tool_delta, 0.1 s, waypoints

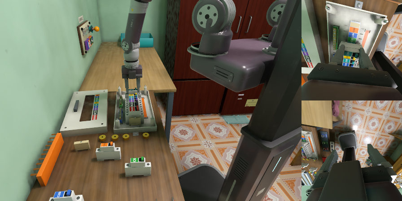R 337 132 1031, 0 100 0, 89 0 46, 94. L -82 414 786, 1 100 0, 99 -1 13, 44. Base. Camera 502, 1 52 86, 100 -2 0

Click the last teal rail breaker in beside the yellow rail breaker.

R500500500500500500500 L498500523500501499490 B500500500
